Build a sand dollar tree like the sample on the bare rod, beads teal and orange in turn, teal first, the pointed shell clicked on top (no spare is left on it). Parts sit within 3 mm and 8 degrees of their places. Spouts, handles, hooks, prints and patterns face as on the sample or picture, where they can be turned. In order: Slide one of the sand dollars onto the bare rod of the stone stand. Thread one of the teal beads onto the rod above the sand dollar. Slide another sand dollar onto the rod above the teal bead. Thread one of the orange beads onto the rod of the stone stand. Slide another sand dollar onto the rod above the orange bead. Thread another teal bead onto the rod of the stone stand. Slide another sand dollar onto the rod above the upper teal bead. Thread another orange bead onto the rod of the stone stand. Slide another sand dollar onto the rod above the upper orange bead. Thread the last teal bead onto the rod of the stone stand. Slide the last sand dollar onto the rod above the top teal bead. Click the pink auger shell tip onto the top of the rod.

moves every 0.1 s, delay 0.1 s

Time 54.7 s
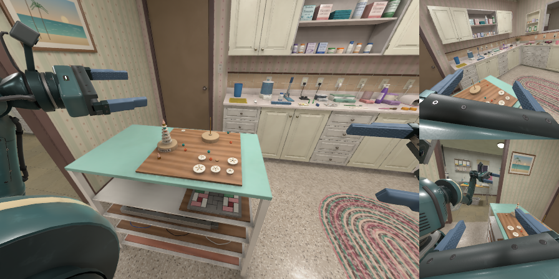C531 R556533292405508531527469591110e604594237 L455516339574508567560538430110e389582288 E527530

hold
R500497500 L500497500
R500490500e500490501 L500490500e500490500
R500482500e500482499 L500482500e500482500
R500479500e500479499 L500479499e501479499
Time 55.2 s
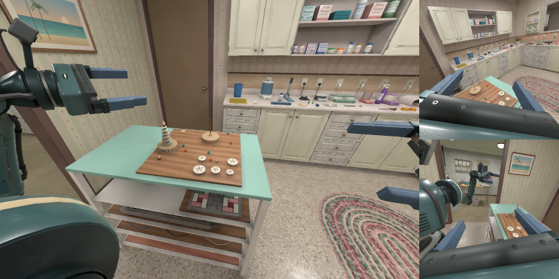C531 R556532292405507531527469591110e604593237 L455515339574507567560538430110e389581288 E527530

R500482500e499481498 L500482500e501482499
R500488500e499487499 L500488500e501488499
L500496500
hold
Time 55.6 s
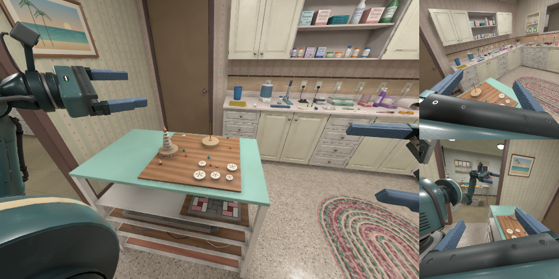C531 R556533292405508531527469591110e604594237 L455516339574508567560538430110e389582288 E527530

hold
hold
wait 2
B501503502
B504507506
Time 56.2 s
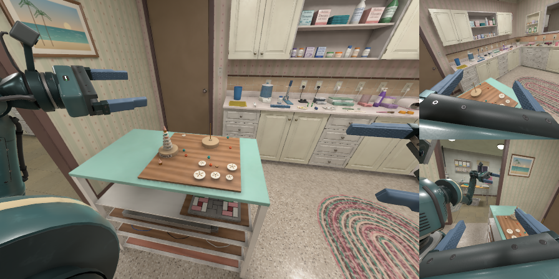C531 R556533292405507531527469591110e603594238 L454516339574508567560538430110e389582288 E527530

B506510510
B508514513
B509517515
B511521518
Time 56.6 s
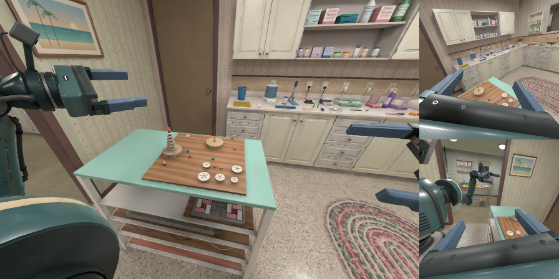C531 R556533292405507531527469591110e603594237 L454516339574508567560538430110e389582288 E527530

B512524522
B514527524
B516529526
B517532529
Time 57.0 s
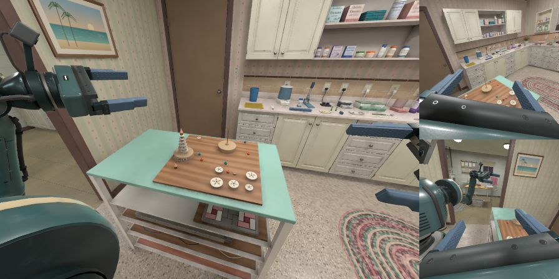C531 R556533292405507531527469591110e603594237 L454516339574508567560538430110e389582288 E527530

B517534531
B518535532
B519536533
B520538534
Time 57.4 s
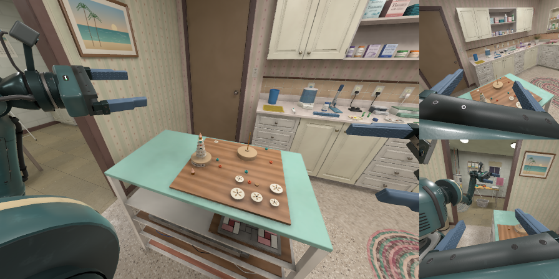C531 R556533292405508531527469591110e604594237 L454516339574508567560538430110e389582288 E527530

B520539534
B520539534
B520539535
B520538535
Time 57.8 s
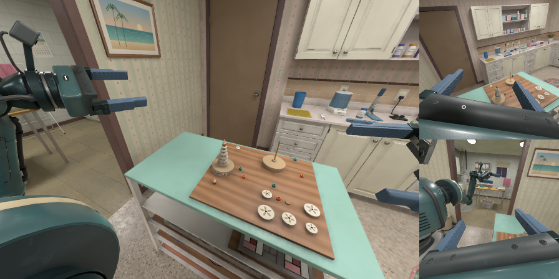C531 R556533292405508531527469591110e602594241 L454516339574508567560538430110e387582289 E527530

B519538534
B518537532
B518535531
B517533530
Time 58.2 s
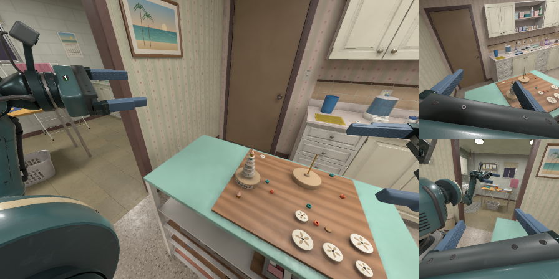C531 R556533292405508531527469591110e604594237 L454516339574508567560538430110e389582288 E527530

B516530528
B515528525
B514525523
B512522520
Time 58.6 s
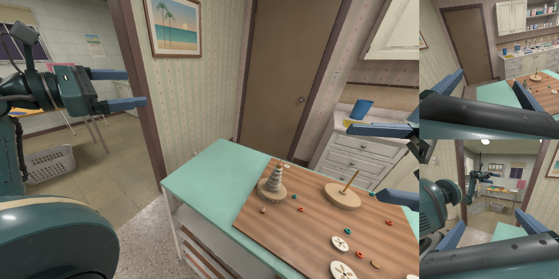C531 R556533292405508531527469591110e604594237 L454516339574508567560538430110e389582288 E527530

B510519518
B508516515
B507512511
B505509507
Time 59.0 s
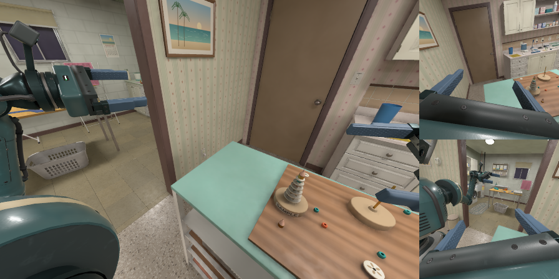C531 R556533292405508531527469591110e604594237 L454516339574508567560538430110e389582288 E527530

B503505504
hold
hold
hold
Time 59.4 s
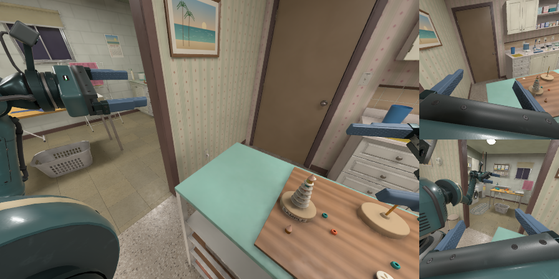C531 R556533292405508531527469591110e604594237 L455516339574507567560538430110e390582288 E527530

hold
hold
E496501
E478503
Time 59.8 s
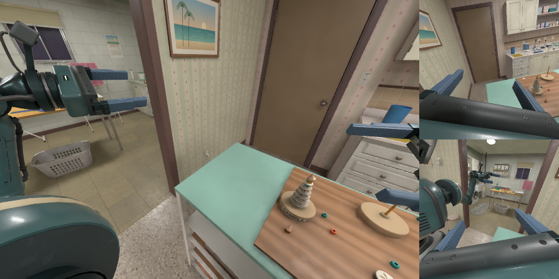C531 R556533292405508531527469591110e604594237 L454516339574508567560538430110e389582288 E527530

E449507
E415511
E386516
E364519
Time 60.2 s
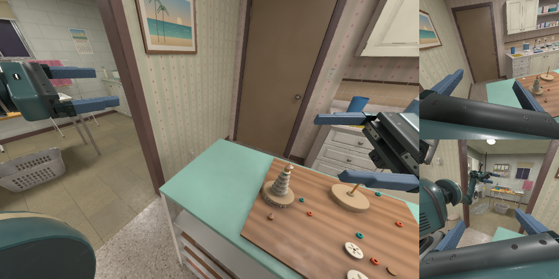C532 R544532301401508514511469594110e600593256 L435515330561508579572538442110e380581268 E517532

E353520
E353520
E365519
E388516
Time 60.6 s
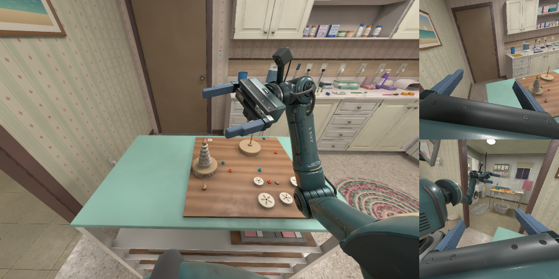C537 R493530314411508455455469583110e565591309 L388513275504508600592538493110e378579193 E482537

E420511
E454506
hold
hold
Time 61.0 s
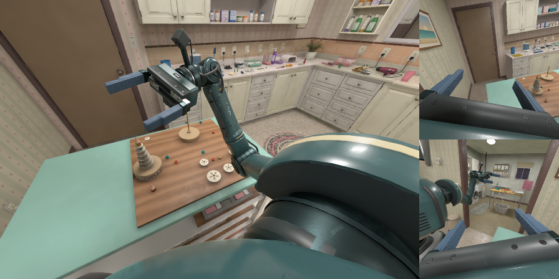C540 R459529305436508423425469559110e528590329 L378512228465508593587538530110e402578149 E458540

hold
hold
hold
hold
R503506502500502498460
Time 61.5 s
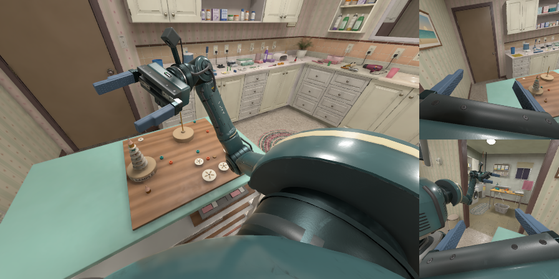C540 R457529304438508422424469557110e525590330 L378512225462508592587538532110e404578146 E457540

R507513505500505496500
R513523508500509494500
R517532511500512491500
R519537513500514490500
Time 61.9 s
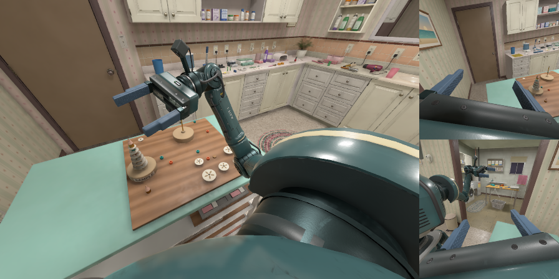C540 R462539308430514430429476566083e537594327 L378512225462508592587538532110e404578146 E457540

R519538514500515489500
R519539514500515489500e541512478
R520539513500515489500e538511475
R520539514500515489500e536509473
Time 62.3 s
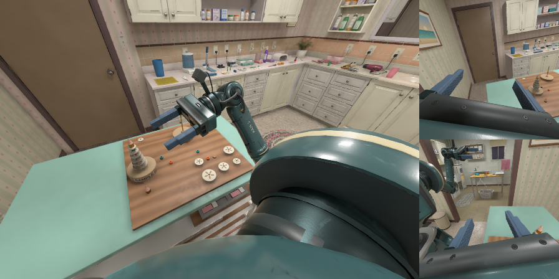C540 R471556314419526448443486581070e556600318 L378512225462507592587538532110e404578146 E457540

R520539514500514489500e534507473
R520539514500514489500e530506471
R520540514500515489500
R519539514500515489500
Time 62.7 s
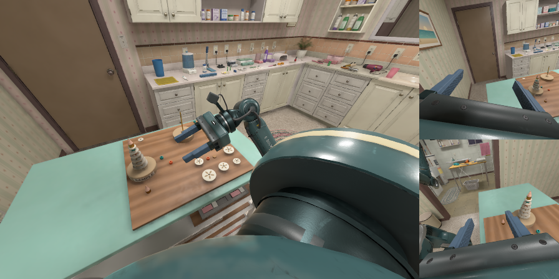C540 R480573320414539467462494592070e570603304 L378512225462508592587538532110e404578146 E457540

R520539514500515488500
R520539515500515488500
R520539515500515489500
R520539515500515489500
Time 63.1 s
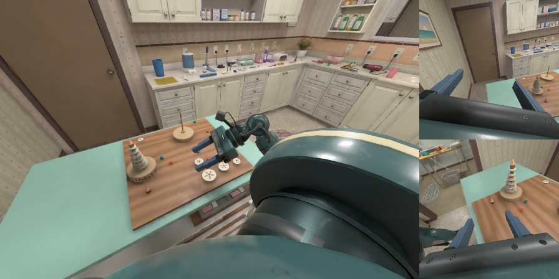C540 R488588326416552484480499598070e577603294 L378512225462508592587538532110e404578146 E457540

R520539514500515489500
R520539514500514489500
R519536513500513490500e504501478
R514526510500510492500
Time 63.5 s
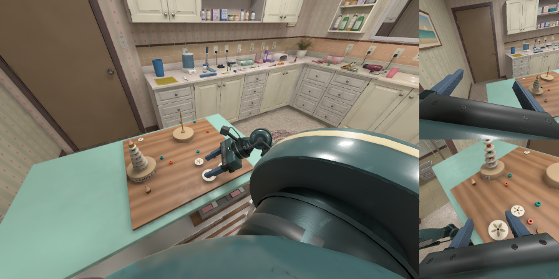C540 R496605332424565501502500600070e582603282 L378512225462508592587538532110e404578146 E457540

R508515506500507495500
R504508503
R502504501500501499500
hold
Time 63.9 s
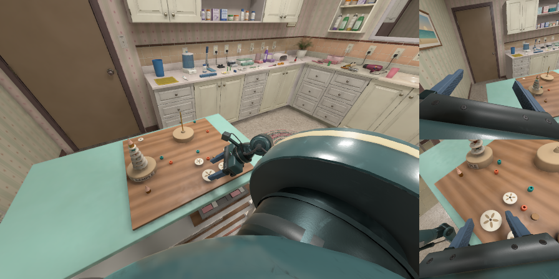C540 R500611335428569508511500599070e582604277 L378512225462508592587538532110e404578146 E457540

hold
hold
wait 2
R496504500500500500497
R492510500
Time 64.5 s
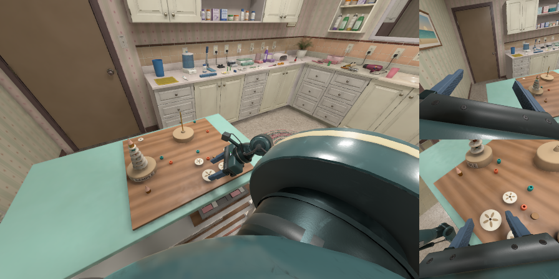C540 R500611335429570508511500599070e582603277 L378512225462508592587538532110e404578146 E457540

R492515500
R494517501
R497513500
R499508500
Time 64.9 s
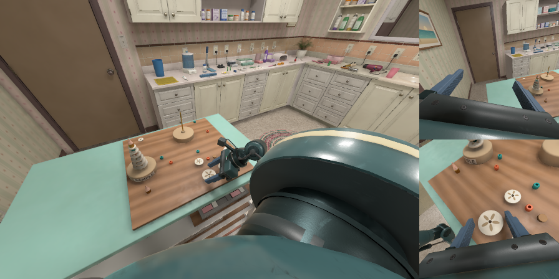C540 R496618335429570508511500599067e581605276 L378512225462508592587538532110e404578146 E457540

R500504500499500500497
R500502500499500500497
R500501500
R500501500500500500497
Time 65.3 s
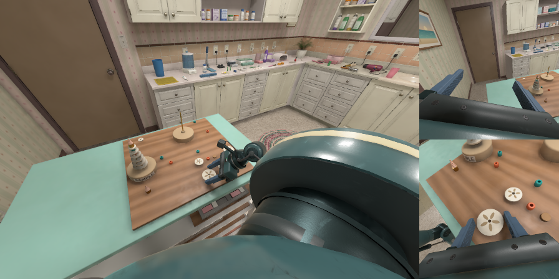C540 R496619335429570507511501599064e580605275 L378512225462508592587538532110e404578146 E457540

hold
R500500500500500500497
hold
R500500500500500500497
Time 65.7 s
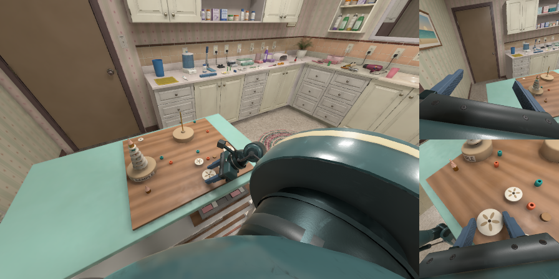C540 R496620335429570507511501599058e580605275 L378512225462508592587538532110e404578146 E457540

hold
R500500500500500500497
hold
R500499500500501500497
R500494500
R499487501500501500500
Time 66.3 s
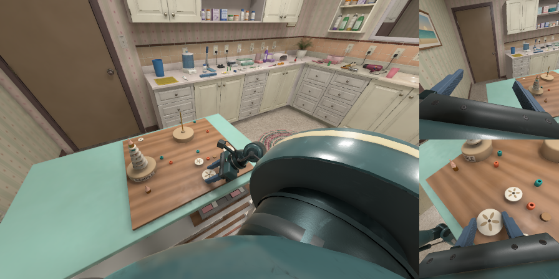C540 R496620335429570508511501599054e580605275 L378512225462508592587538532110e404578146 E457540

R496480508501503501500
R493476517501506501497
R488474527501510502500e484506526
R484474535501512504500e478507530
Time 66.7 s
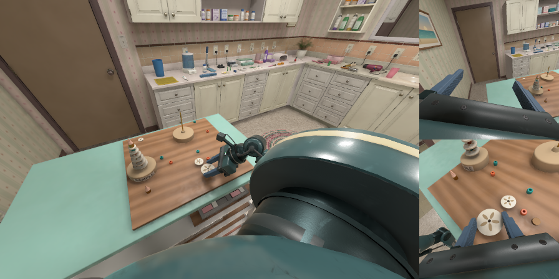C540 R495612338429569512516500599054e579605281 L378512225462507592587538532110e404578146 E457540

R483476539501513505500e477505531
R483477540501513504500e477502532
R483477541501513504500e475500533
R482478540501512503500e474497533
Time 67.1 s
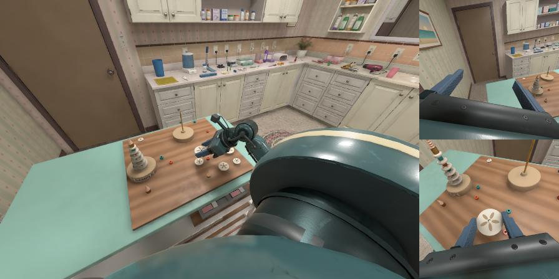C540 R487601355429565526535500594054e569607295 L378512225462508592587538532110e404578146 E457540

R482478541500513500500e472493537
R483478541499513498500e471487541
R483478540498513497500e470484541
R482478540498513497500e468480538
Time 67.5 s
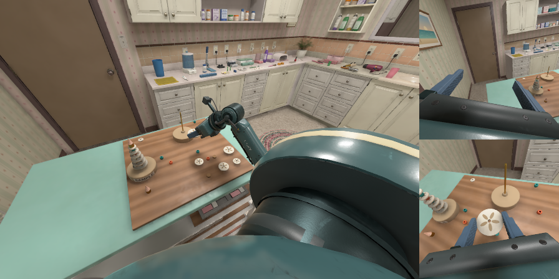C540 R480591373435564539552501585054e557604311 L378512225462508592587538532110e404578146 E457540

R483479538498512497500e468479533
R486482533498510497500e472480527
R490487523499507498500e480485517
R494492513500504499500
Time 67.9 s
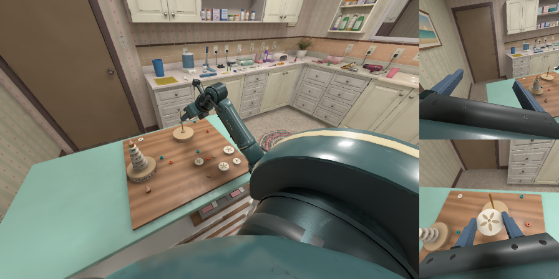C540 R472582391447569548568500574054e542594328 L378512225462508592587538532110e404578146 E457540

R497497506
R499499502500501500500
hold
hold
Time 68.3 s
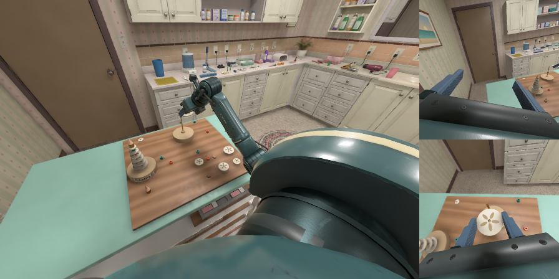C540 R471580393449570550570500572054e540593329 L378512225462508592587538532110e404578146 E457540

R500500500
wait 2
R495500504
R490501509
R485501514
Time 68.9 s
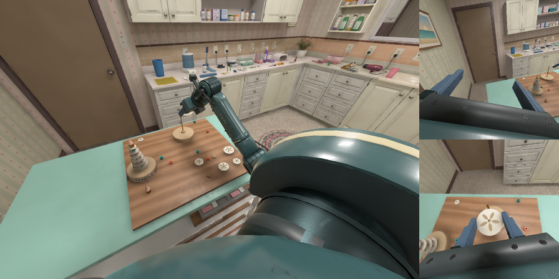C540 R470580394449570550570500572054e539592329 L378512225462507592587538532110e404578146 E457540

R482502517
R484503516
R488504512
R493505506e501496504
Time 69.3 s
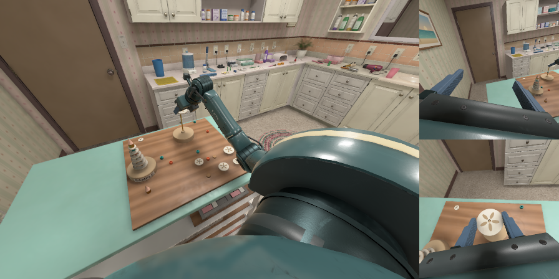C540 R463581401449570550570500572054e534589332 L378512225462508592587538532110e404578146 E457540

R498506502e508498503
R500506500e506500500
R500506500
R500504500
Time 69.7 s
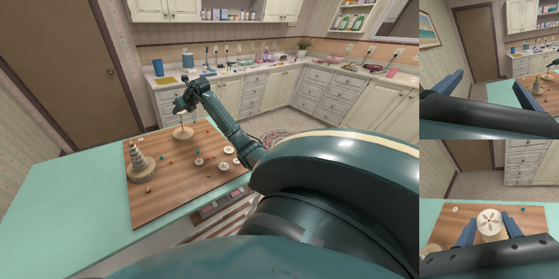C540 R461584402449570550570500571054e535588333 L378512225462508592587538532110e404578146 E457540

hold
hold
hold
R500506499
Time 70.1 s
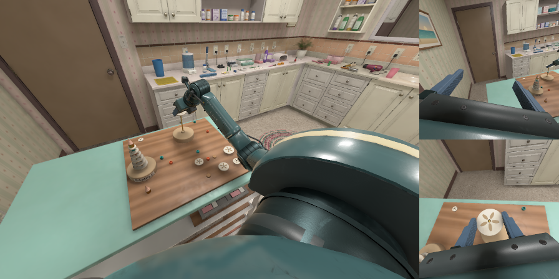C540 R461585402449570550570500572054e535588332 L378512225462508592587538532110e404578146 E457540

R500514500
R500524500
R500532500
R500535500
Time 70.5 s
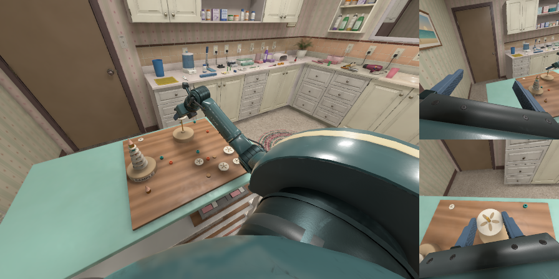C540 R461595402449570550570500572054e538592329 L378512225462508592587538532110e404578146 E457540

R500536500
R500533500
R501528500e501510490
R501518500
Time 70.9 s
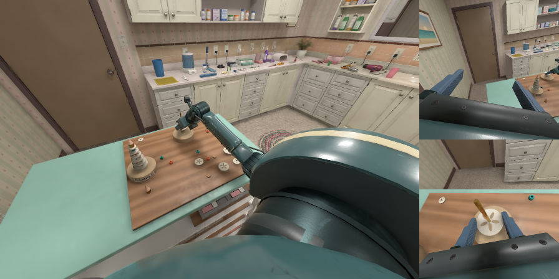C540 R461608402449570550570500572054e539596326 L378512225462508592587538532110e404578146 E457540

R500509499
R500504500
R500503500500500500516
hold
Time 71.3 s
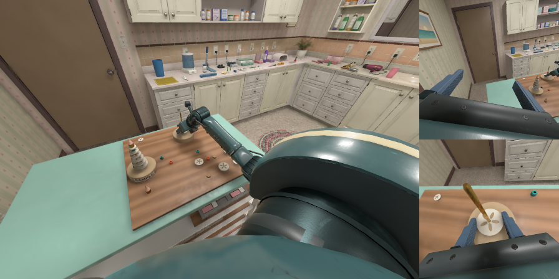C540 R461612402449570550570500572054e539598324 L378512225462508592587538532110e404578146 E457540

hold
hold
R500500500
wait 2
R504497496
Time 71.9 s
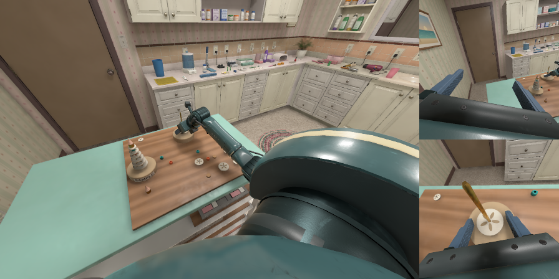C540 R461612402448570550570500572070e539598324 L378512225462508592587538532110e404578146 E457540

R510494490
R515489484500499499500
R519484479499497499460
R522480473497494497460
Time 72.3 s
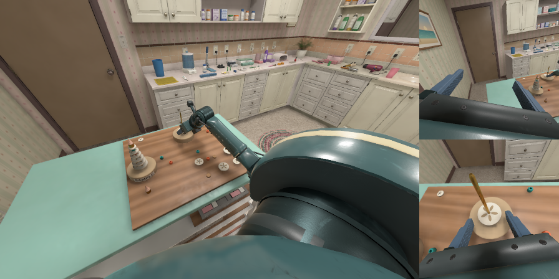C540 R466608397448570549569500572068e544598322 L378512225462508592587538532110e404578146 E457540

R523480467496492496464
R525490462498490497500e530501489
R526504460500489500500e536508476
R524516463502490504500
